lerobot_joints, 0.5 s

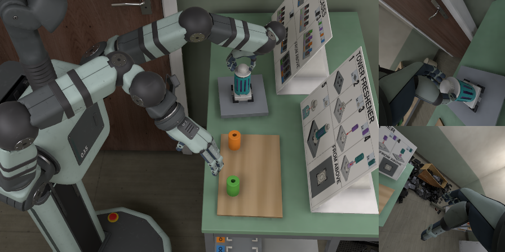R joints 162 7 58 90 69 -34 -6, 472 -58 1288, 0 0 -100, 99 -15 0, 81, tips 13 -10 103, 18 89 104, 3 90 105, -11 90 102. L joints 122 17 -25 70 42 -82 109, 399 503 1012, 0 0 -100, 100 0 0, 42, tips 13 -12 105, 17 -67 105, 3 -67 105, -11 -67 102. Torso joints 764. Base. Camera 733 -627 2165, -28 57 -78, 93 36 -7
{"right_j1.pos": 162.4, "right_j2.pos": 7.3, "right_j3.pos": 57.8, "right_j4.pos": 89.9, "right_j5.pos": 69.2, "right_j6.pos": -34.1, "right_j7.pos": -5.6, "right_grip.pos": 100, "right_thumb_x.pos": 12.5, "right_thumb_y.pos": -10.4, "right_thumb_z.pos": 103.3, "right_index_x.pos": 17.8, "right_index_y.pos": 89.0, "right_index_z.pos": 104.3, "right_middle_x.pos": 3.3, "right_middle_y.pos": 89.6, "right_middle_z.pos": 105.3, "right_ring_x.pos": -10.5, "right_ring_y.pos": 89.9, "right_ring_z.pos": 102.2, "left_j1.pos": 122.0, "left_j2.pos": 16.6, "left_j3.pos": -25.3, "left_j4.pos": 69.5, "left_j5.pos": 42.0, "left_j6.pos": -82.1, "left_j7.pos": 108.5, "left_grip.pos": 53, "left_thumb_x.pos": 12.9, "left_thumb_y.pos": -11.7, "left_thumb_z.pos": 104.6, "left_index_x.pos": 17.5, "left_index_y.pos": -66.6, "left_index_z.pos": 105.4, "left_middle_x.pos": 3.4, "left_middle_y.pos": -66.7, "left_middle_z.pos": 105.4, "left_ring_x.pos": -10.8, "left_ring_y.pos": -66.6, "left_ring_z.pos": 101.9, "t1.pos": 764.3, "forward.pos": 0.0, "left.pos": 0.0, "turn_left.pos": 0.0}

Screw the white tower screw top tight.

{"right_j1.pos": 162.4, "right_j2.pos": 7.2, "right_j3.pos": 57.8, "right_j4.pos": 89.9, "right_j5.pos": 69.2, "right_j6.pos": -34.1, "right_j7.pos": -5.6, "right_grip.pos": 100, "right_thumb_x.pos": 12.5, "right_thumb_y.pos": -10.3, "right_thumb_z.pos": 103.3, "right_index_x.pos": 17.8, "right_index_y.pos": 89.0, "right_index_z.pos": 104.3, "right_middle_x.pos": 3.3, "right_middle_y.pos": 89.6, "right_middle_z.pos": 105.3, "right_ring_x.pos": -10.6, "right_ring_y.pos": 89.9, "right_ring_z.pos": 102.2, "left_j1.pos": 121.9, "left_j2.pos": 16.6, "left_j3.pos": -25.1, "left_j4.pos": 69.5, "left_j5.pos": 41.9, "left_j6.pos": -81.9, "left_j7.pos": 108.5, "left_grip.pos": 39, "left_thumb_x.pos": 12.9, "left_thumb_y.pos": -17.7, "left_thumb_z.pos": 104.6, "left_index_x.pos": 17.5, "left_index_y.pos": -61.6, "left_index_z.pos": 105.4, "left_middle_x.pos": 3.4, "left_middle_y.pos": -61.7, "left_middle_z.pos": 105.4, "left_ring_x.pos": -10.9, "left_ring_y.pos": -61.6, "left_ring_z.pos": 101.9, "t1.pos": 764.3, "forward.pos": 0.2, "left.pos": 0.0, "turn_left.pos": 0.0}
